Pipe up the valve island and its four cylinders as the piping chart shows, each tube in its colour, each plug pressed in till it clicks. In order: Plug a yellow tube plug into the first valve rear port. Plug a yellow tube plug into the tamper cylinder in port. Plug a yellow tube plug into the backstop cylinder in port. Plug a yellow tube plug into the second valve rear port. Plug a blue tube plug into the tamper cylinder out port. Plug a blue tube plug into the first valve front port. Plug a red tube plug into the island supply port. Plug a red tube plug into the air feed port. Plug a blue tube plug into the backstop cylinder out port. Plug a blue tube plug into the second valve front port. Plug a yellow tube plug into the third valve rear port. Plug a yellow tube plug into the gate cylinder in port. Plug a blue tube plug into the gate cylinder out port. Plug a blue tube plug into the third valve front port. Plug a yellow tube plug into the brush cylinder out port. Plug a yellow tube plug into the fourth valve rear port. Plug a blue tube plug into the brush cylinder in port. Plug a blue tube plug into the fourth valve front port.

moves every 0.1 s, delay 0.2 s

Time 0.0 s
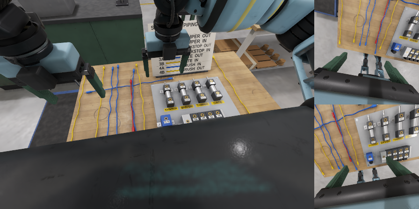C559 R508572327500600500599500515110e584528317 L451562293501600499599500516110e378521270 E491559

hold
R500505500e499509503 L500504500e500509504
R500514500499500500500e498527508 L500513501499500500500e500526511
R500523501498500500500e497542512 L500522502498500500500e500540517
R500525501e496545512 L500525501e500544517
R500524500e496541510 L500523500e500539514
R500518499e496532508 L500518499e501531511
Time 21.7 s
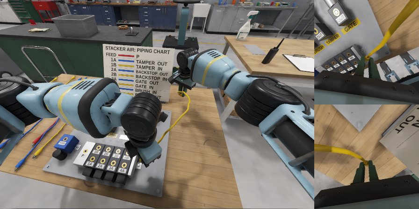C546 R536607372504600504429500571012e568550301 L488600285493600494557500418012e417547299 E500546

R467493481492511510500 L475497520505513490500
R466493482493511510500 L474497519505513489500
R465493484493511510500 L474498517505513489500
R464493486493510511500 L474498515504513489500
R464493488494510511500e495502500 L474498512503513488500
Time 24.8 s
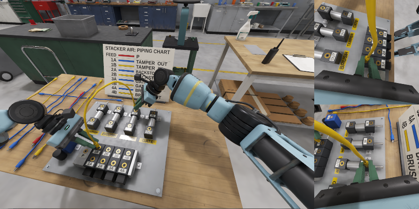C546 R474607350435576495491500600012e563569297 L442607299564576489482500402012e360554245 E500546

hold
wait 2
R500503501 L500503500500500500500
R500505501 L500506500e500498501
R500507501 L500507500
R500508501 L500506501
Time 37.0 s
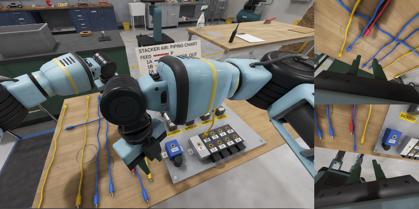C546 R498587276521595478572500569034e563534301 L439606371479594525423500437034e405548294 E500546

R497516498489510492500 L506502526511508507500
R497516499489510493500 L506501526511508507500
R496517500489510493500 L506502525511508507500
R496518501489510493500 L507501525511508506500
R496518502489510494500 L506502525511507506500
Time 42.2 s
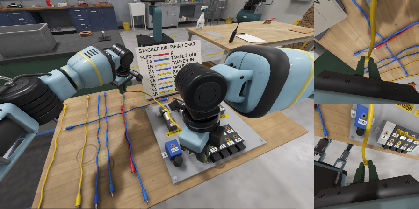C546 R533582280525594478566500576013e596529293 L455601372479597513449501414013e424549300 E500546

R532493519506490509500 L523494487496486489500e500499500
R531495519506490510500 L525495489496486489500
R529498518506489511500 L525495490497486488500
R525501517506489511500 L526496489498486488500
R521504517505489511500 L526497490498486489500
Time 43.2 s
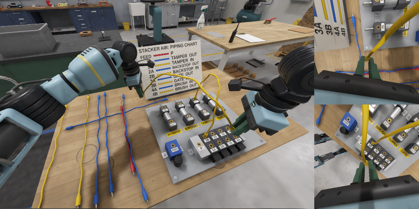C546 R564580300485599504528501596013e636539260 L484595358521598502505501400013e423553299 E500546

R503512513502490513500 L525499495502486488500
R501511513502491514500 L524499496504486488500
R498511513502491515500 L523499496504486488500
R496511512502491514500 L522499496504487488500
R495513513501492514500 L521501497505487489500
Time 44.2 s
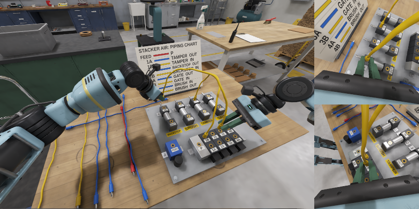C546 R564595313440580497495500600013e640550251 L508596354551580532552500415013e417568295 E500546

R500510501 L501510499
hold
hold
hold
hold
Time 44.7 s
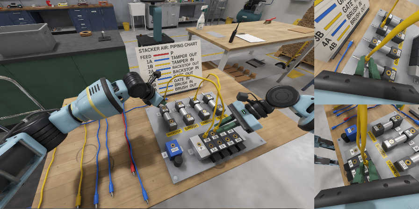C546 R563602314435576495492500600013e640554252 L511602353553577537557501418013e417574293 E500546

R500503501 L501503501502500498500
R500506502500499500500 L501506500503500496500e493505496
R501507503 L500507499503500495500
R501506503 L500507499503500496500
R500506501 L500507500502500498500
R500506500e500498501 L500506500
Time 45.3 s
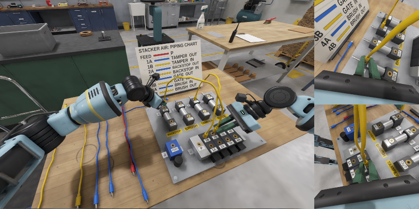C546 R563604315435576495492500600013e639554253 L511604354556573539557501418013e415575291 E500546

R500506500 L500506500
R500505501 L500506500
R500503500
hold
hold
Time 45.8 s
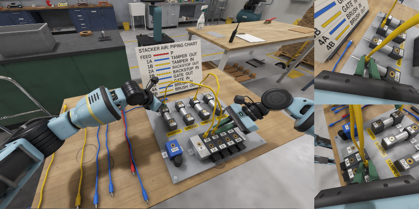C546 R563607316435576495492500600013e639554254 L511607353558571541557501418013e414578290 E500546

R500503500
R500504500
R499503500
hold
R499503500
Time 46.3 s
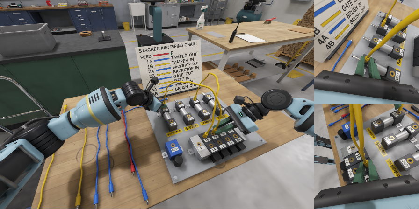C546 R564607316435576495492500600013e639554253 L511607353558571541557501418013e414578290 E500546

hold
R500504500
R500505500
R500505500
R500505500
R500507500
R500508500
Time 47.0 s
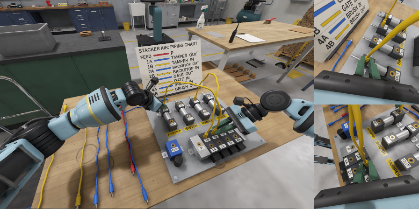C546 R564608316435576495492500600013e639555253 L511607353558571541557501418013e414578290 E500546

R500508500
R500509500
R500510500500500499500
R500509500500500500500
R499507500
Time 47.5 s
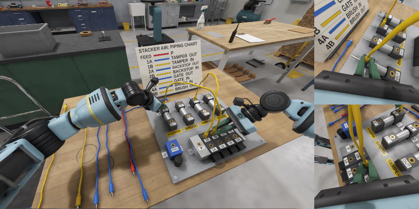C546 R564609316435576495492499600013e639555254 L511607353558571541557501418013e415578290 E500546

R499509499499500500500
R499509499499500500500
R499510499
R500511499499500499500
R500511499499500500500
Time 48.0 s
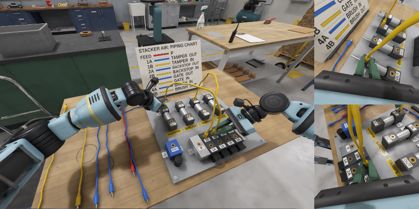C546 R564610316433574495491499600013e639556253 L511607353558571541557501418013e414578290 E500546

R500501501500500500500
hold
hold
hold
hold
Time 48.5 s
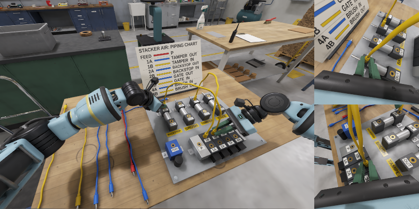C546 R564610316432573495491499600013e639556253 L511607353558571541557501418013e414578290 E500546

hold
L500502501
L500504501
L500507501
L500508501
L500509501
L500509501
L500511501
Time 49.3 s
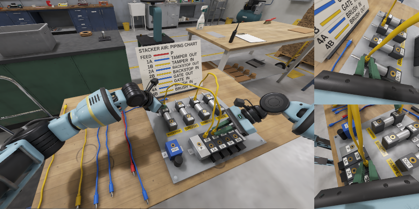C546 R564610316432573495491499600013e639556253 L511608353558570541557501418013e414579290 E500546

L500513501
L500513501
hold
hold
L499511500
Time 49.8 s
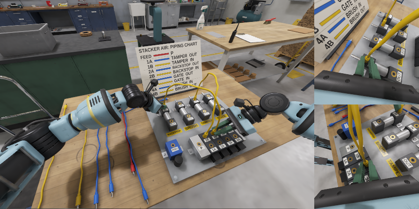C546 R564610316432573495491499600013e639556253 L511609354559569542557501418013e414580289 E500546

L499510500
L499511500
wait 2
L500505500499500501500
R501500501 L500501501
L500499501500500501500
hold
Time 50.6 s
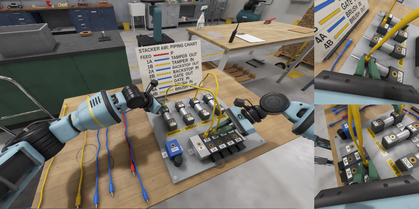C546 R564610316432573495491499600013e639556253 L511610354559569542557501418013e414580289 E500546

hold
R500500501500500499510 L500499501500500500510
R500500501500500499509 L500499501500500500509
hold
L500501499
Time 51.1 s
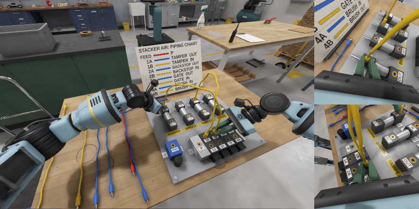C546 R564610316432574495491499600018e639556253 L511610354558570541557501418019e415580289 E500546

hold
hold
hold
R510491501500500500512 L492492494500500500512
R519482501500501500500 L484483490
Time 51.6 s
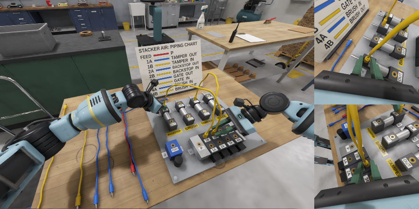C546 R564610316433574495491499600022e639556253 L511610353558570541557501418022e414580289 E500546

R520475497501503496500 L479482491498504503500
R517473492501505491500 L478488495496509507500
R511475488500507489500 L481493501495512509500
R505479486499509488500 L485500505494513510500
R501481486499509486500 L487503507494514511500
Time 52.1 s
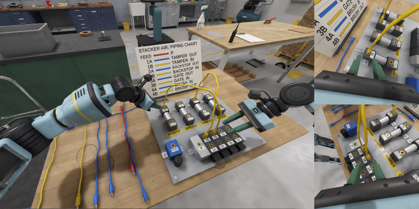C546 R572600314438578498496499600034e642551247 L503603350557574536551502414034e407575289 E500546

R499482486499509486500 L487504508495514512500
R497483487499509487500 L488504508496514512500
R496483487498509487500 L487503508497514512500
R494484488497509487500 L487503508498513513500
R492485489497509487500e493491519 L486503508498513513500
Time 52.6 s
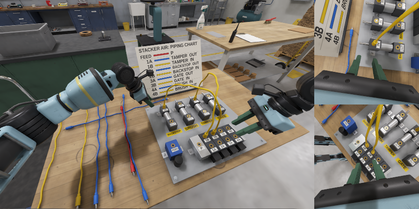C546 R572588306462592507515499599034e643546244 L494604354545588512524501403034e413566294 E500546

R490485489496508487500e489488525 L486503508498514513500
R488486489496508487500 L486502509499513512500
R485489489496509487500 L485502509500513512500
R483492488495509487500 L484503509501514513500
R481494487495509488500 L485502510502514513500
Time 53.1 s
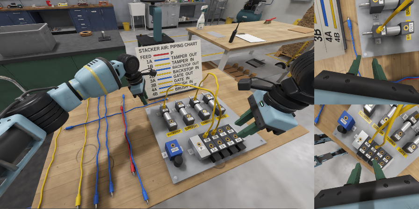C546 R567580300487599505531499595034e639541255 L487606359525597501498501400034e423558299 E500546

R478496487495510489500 L485502510502513513500
R475499486495510489500 L484501510503513512500
R473502485494509490500e466484533 L484501510504514512500
R471504485494509490500e465479530 L484502510504514512500
R470506484494510490500e461483530 L484502511504513512500
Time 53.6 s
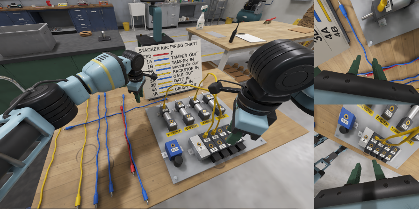C546 R554578292509599496548499588034e625536274 L478607364501600501471502404034e432553300 E500546

R470509484493510491500e460486526 L483501511505513512500
R469511485493510492500 L484500511506514511500
R468514484493510492500e458495522 L484501512507514511500
R468516483492510492500 L484503512507514510500
R468515484493510492500 L484500512508513510500
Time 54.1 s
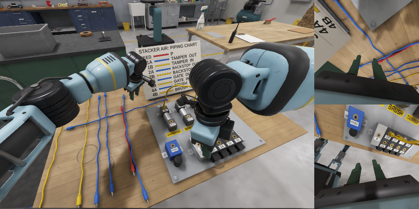C546 R537583284525595480564499577034e603528290 L469609371481597513446501416034e434551301 E500546

R468517484492509493500 L485500511508513510500
R468517485492509494500 L485501511508514509500
R468517485492510494500 L485500512509514508500
R468517485492510494500 L484500511510514508500
R469516485491510494500e467517505 L485499511510514508500e478496497
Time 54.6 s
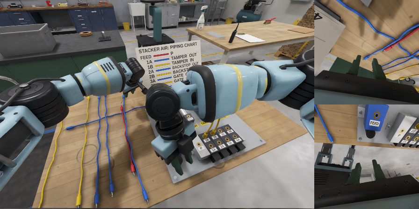C546 R520592275533586461577500564034e580533299 L460609377470589535426501433034e428551300 E500546

R469517485491510494500e468518503 L485499512510514507500e478496496
R470517486491510495500e471521501 L485499512510513506500e479498495
R470518486491510496500 L485500511511513505500
R471521486492509496500 L486505510511513505500
R475522488493508497500 L488508509509511504500
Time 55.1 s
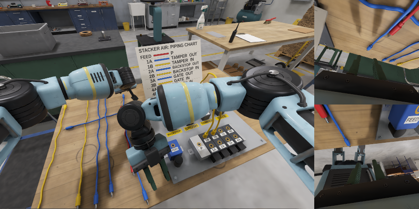C546 R502601267532574441588500548034e561542301 L452608383471575559411501455034e416549298 E500546

R480523491494507498500 L491511508507509503500
R487521494496505499500 L494514505505506502500
R493518497498502499500e495519496 L497514502503503501500
R498510499 L499509501
hold
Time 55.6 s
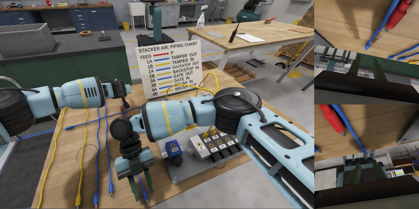C546 R491613262528565429593500537034e551556299 L446614387478565573404500470034e408552295 E500546

R500500500
hold
R500501500500500500488 L500501500500501500488
R500505501500499500500 L501504501500502500500
R500510502500497500500 L501509501500502500500
R500512502499496500500 L502511502500503500500
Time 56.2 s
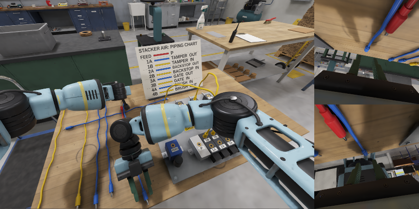C546 R491614261528565429593500537033e550559298 L447615387478564574404500471026e408554295 E500546

R499512502500496500500 L502511502500503500500
R500511501 L502511501
R500510501500499500500 L501510500
R500508501 L500507500
R500505500 L500505500
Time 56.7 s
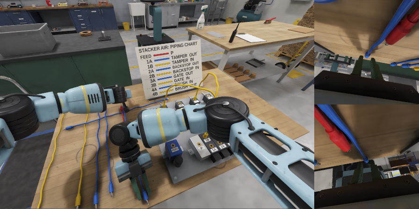C546 R491620262532564431591500542022e547562297 L447621388482564574403500475022e409557295 E500546

hold
hold
hold
R500500500500500500478 L500500500500500500478
hold
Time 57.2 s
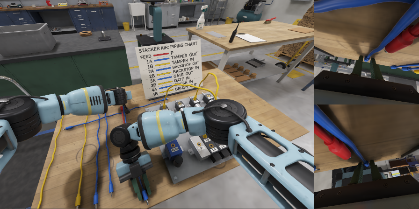C546 R491623262533564431591500543022e546564296 L447623388481564574403500475022e409558295 E500546

hold
hold
hold
hold
hold
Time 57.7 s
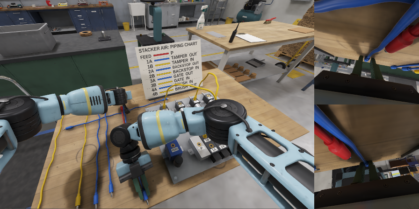C546 R491623262533564431591500543013e546564296 L447623388482564574403500476022e409558295 E500546

hold
hold
hold
R500487502 L501487498
R501475503501499501500e504483505 L501476496499499500500
